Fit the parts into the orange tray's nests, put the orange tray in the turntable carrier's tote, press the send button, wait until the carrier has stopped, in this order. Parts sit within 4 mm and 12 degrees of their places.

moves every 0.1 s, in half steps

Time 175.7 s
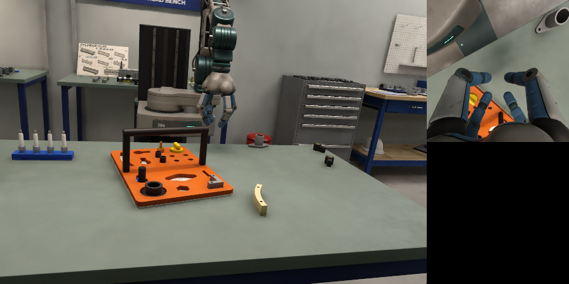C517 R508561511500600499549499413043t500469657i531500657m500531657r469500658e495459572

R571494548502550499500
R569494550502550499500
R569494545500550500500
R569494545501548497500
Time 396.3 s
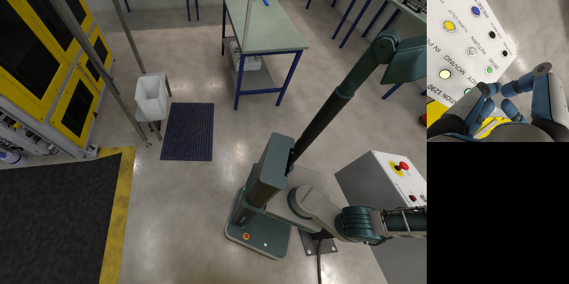C558 R739670237521597489523484404001t500501657i521500625m500521625r479500624e665626268

hold
hold
hold
hold
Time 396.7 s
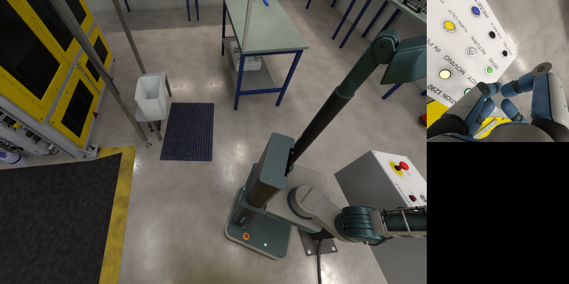C558 R739670237521597489523484404001t500501657i521500625m500521625r479500624e665626268

hold
hold
hold
hold
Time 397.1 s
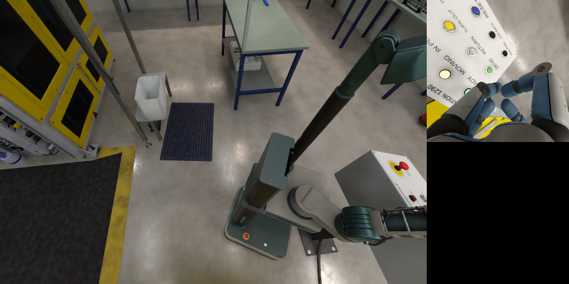C558 R739670237521597489523484404001t500501657i521500625m500521625r479500624e665626268

hold
hold
hold
hold
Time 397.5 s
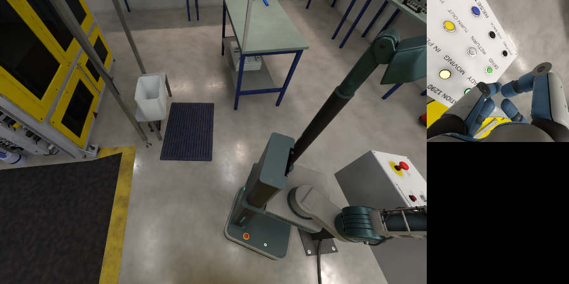C558 R739670237521597489523484404001t500501657i521500625m500521625r479500624e665626268

hold
hold
hold
hold
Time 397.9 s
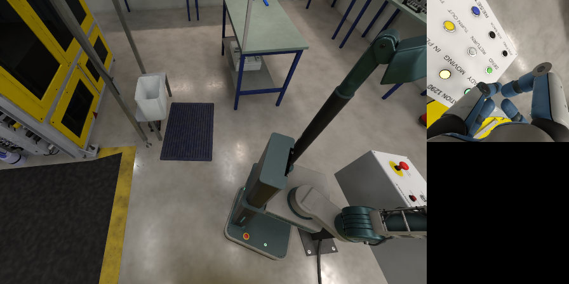C558 R739670237521597489523484404001t500501657i521500625m500521625r479500624e665626268

hold
hold
hold
hold
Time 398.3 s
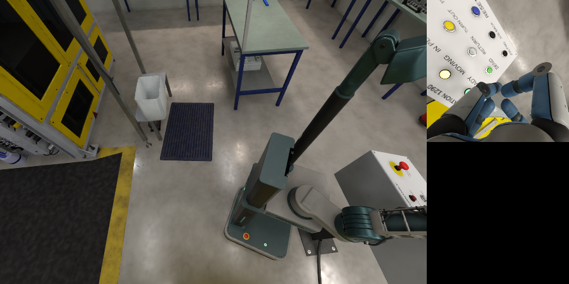C558 R739670237521597489523484404001t500501657i521500625m500521625r479500624e665626268

hold
hold
hold
hold
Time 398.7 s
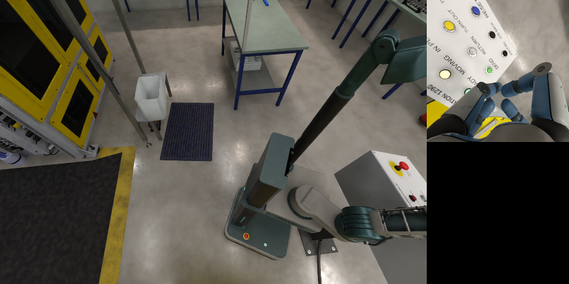C558 R739670237521597489523484404001t500501657i521500625m500521625r479500624e665626268

hold
hold
hold
hold
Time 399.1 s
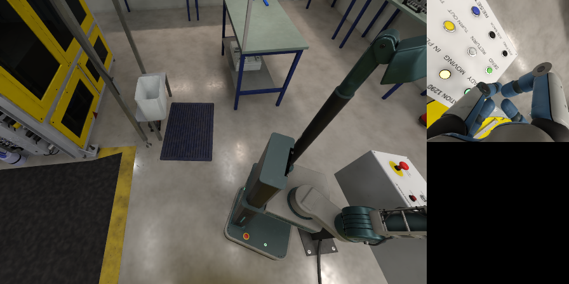C558 R739670237521597489523484404001t500501657i521500625m500521625r479500624e665626268

hold
hold
hold
hold
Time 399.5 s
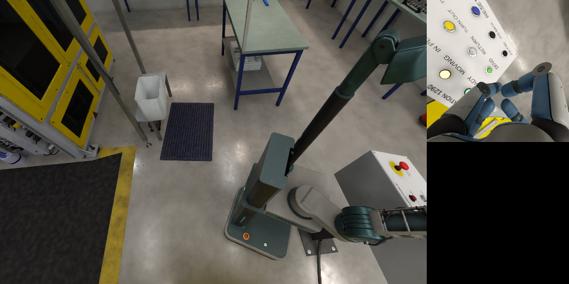C558 R739670237521597489523484404001t500501657i521500625m500521625r479500624e665626268

hold
hold
hold
Rt500498501i501500501m500500501r499500501
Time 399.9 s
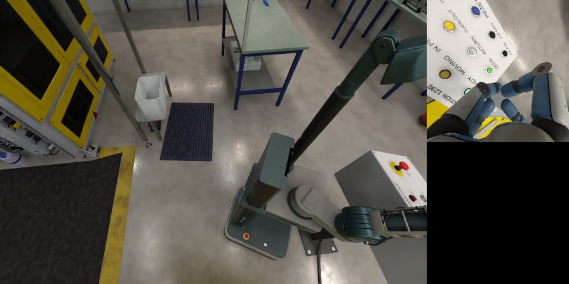C558 R739670237521597489523484404001t500501657i521500625m500521625r479500624e665626268

Rt500483506i508500513m500508513r492500513
Rt500457510i531500530m500531530r469500530
Rt500427505i558500533m500558533r442500533
Rt500425495i561500522m500560522r440500522
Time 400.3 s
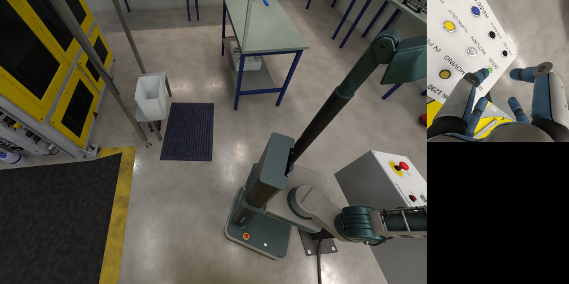C558 R739670237521597489523484404091t500446668i556500657m500557657r444500657e665626268

Rt500448491i544500507
Rt500473491i523500498m500524498r477500499
Rt500490496i512500497m500512497r487500497
Rm500507498r492500498
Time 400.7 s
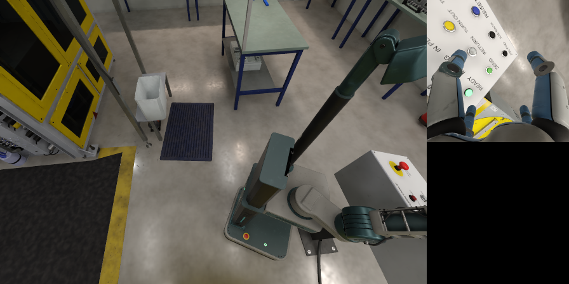C558 R739670237521597489523484404160t500408658i589500658m500590658r411500658e665626268

Ri504500499
Ri502500500r498500500
hold
hold
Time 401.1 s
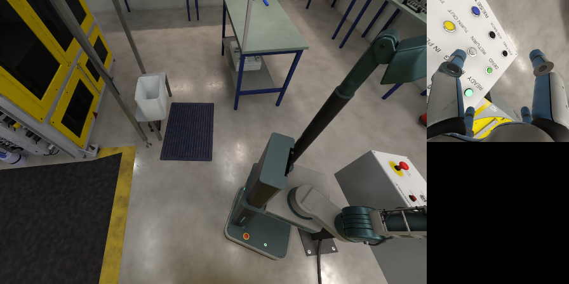C558 R739670237521597489523484404160t500406657i594500657m500593657r406500657e665626268

hold
hold
hold
hold
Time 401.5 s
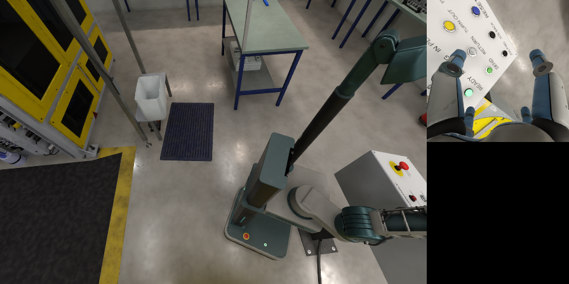C558 R739670237521597489523484404160t500406657i594500657m500593657r406500658e665626268

done
